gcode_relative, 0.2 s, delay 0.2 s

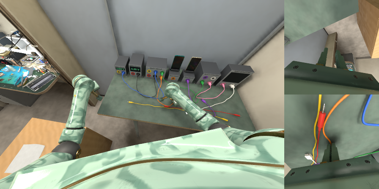R 403 -328 21, 8 -41 -91, 98 19 0, 2. L 531 254 125, 44 25 -87, -51 86 -1, 26. Base. Head -11 57. Camera 107 -13 654, 54 -10 -84, -19 -98 0

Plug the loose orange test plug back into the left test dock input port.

T1 G91 G1 X3.6 Y7.9 Z-4.1 A0.1 B0.0 C0.8 S0.0
